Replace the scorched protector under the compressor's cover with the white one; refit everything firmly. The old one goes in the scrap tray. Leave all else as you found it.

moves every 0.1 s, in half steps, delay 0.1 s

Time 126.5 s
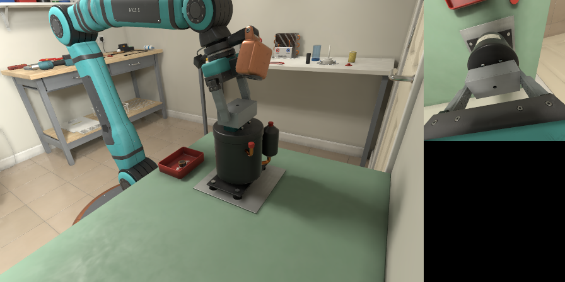C528 R514554379525595483556500583095

R497526501
R497532501
hold
hold
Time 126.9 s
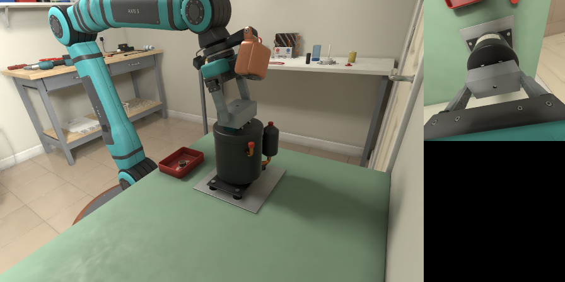C528 R513557379524596483556500583095

hold
R497498501500500500500
hold
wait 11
R497498501500500500515
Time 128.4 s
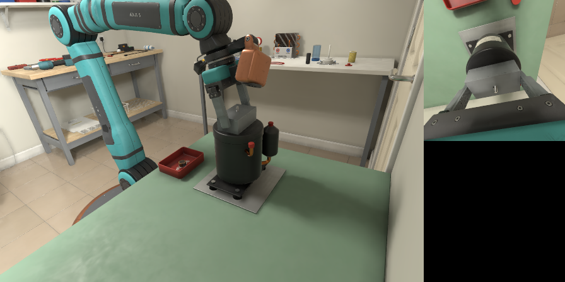C528 R513557379524596484556500583095

hold
hold
hold
R500490500
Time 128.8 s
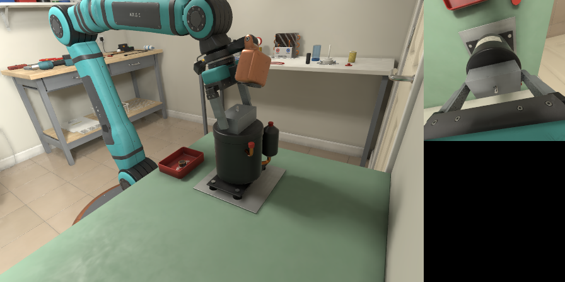C528 R513557379524596484556500583110

R500472500
R500454500
R499442502500498500500
R495446513500494500500
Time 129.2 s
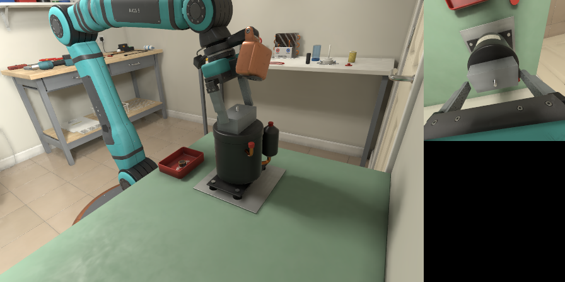C528 R514551379524596484555500583110

R487458536498486503500
R477474565497476505496
R469488595494462506500
R465504611494450503482
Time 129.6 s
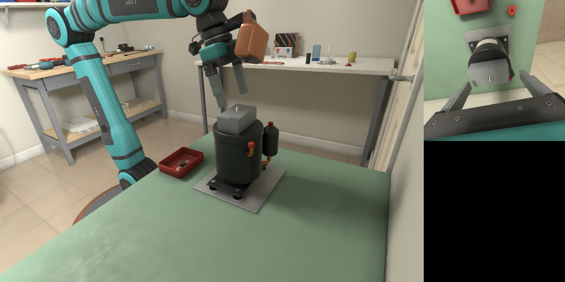C528 R511546388524596485544503590106

R463522619492438502500
R466542614490432501477
R470568602489426503500
R476592583486424504480
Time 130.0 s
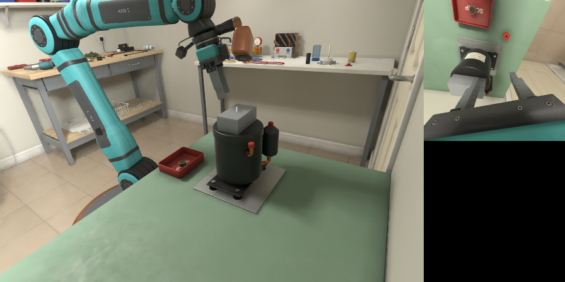C528 R505552408527596489507510599065

R484610562484424507500
R488622541486426513500
R491630525491428525497
R489630515497434533500
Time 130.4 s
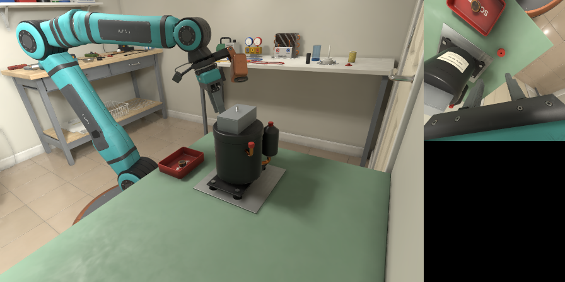C528 R503573416524597492462517591044

R489624508504442541500
R490608506508454539500
R491586504507468529500
R495558502505480516500
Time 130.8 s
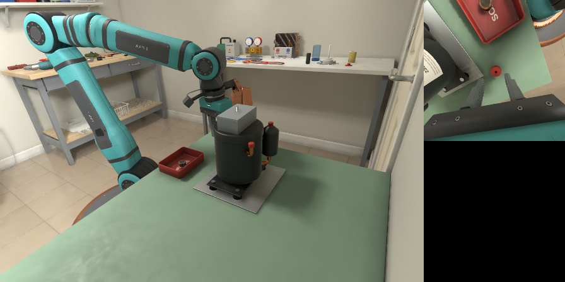C528 R501593417503600499434503575044

R495530502
hold
hold
hold
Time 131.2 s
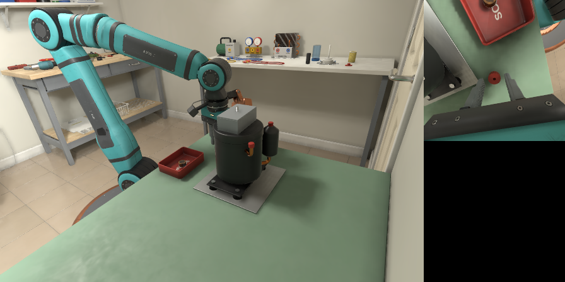C528 R501597418500600500431500572044

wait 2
R500510500
R500520500
R499526502
R497524501
hold
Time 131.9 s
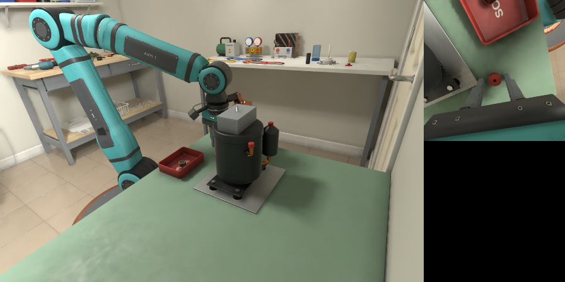C528 R501600418500600500431500572044

hold
R500500500500500500500
R500498500500500500471
hold
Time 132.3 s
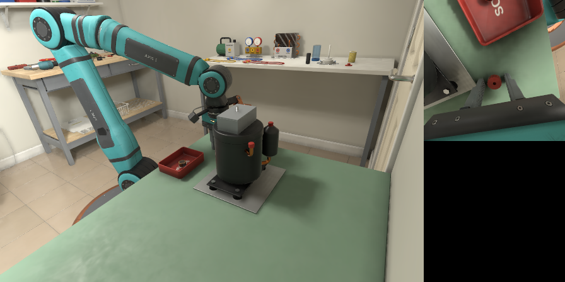C528 R501602418500600500431500572044

R497498501
hold
hold
hold
R500478500500498500500
